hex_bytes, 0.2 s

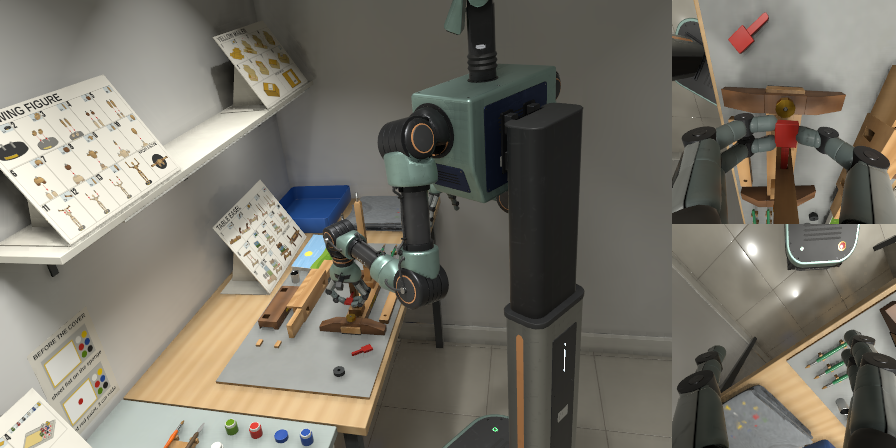R 246 830 1732, 0 100 0, -78 0 -62, 126, tips 0 -75 146, 12 74 147, -12 74 147. L -91 891 1346, -1 100 7, -96 -3 29, 17, tips 0 19 129, 12 -14 130, -12 -14 130. Base. Camera 992, -6 42 90, 99 15 0

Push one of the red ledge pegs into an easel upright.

8008008008008008000008008008008008008008008008007D7805802800800800FB5800800800800800800800800800800800800
